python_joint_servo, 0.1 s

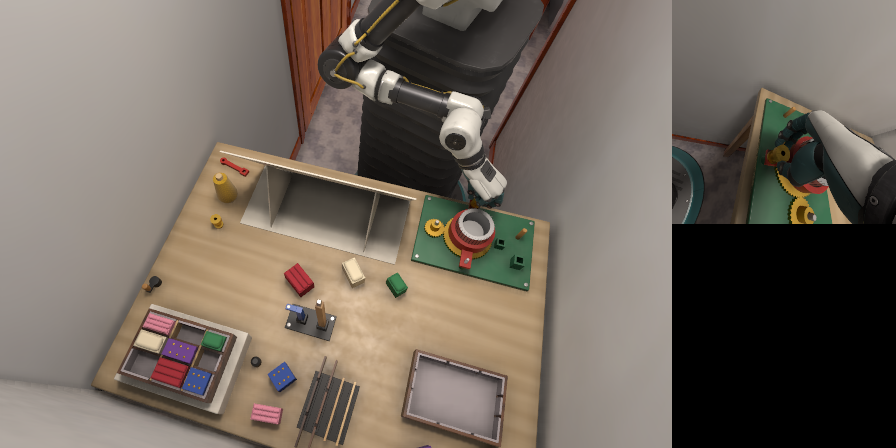R joints -40 13 132 3 -55 12, 238 -262 84, 0 1 -100, 100 -2 0, 16, tips 7 32 123, 25 62 124, 7 65 125, -10 43 56, -22 42 51. Torso joints 448. Base. Camera 229 -874 953, -25 36 -90, 83 56 -1
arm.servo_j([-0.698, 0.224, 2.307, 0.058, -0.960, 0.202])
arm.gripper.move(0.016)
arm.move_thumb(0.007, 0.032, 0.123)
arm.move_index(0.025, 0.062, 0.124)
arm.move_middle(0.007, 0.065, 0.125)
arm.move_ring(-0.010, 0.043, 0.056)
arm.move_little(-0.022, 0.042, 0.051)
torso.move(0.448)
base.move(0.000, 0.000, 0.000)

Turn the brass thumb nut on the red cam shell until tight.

arm.servo_j([-0.666, 0.074, 2.289, -0.143, -1.007, 0.336])
arm.gripper.move(0.001)
arm.move_thumb(0.022, 0.063, 0.109)
arm.move_index(0.022, 0.048, 0.119)
arm.move_middle(0.006, 0.047, 0.117)
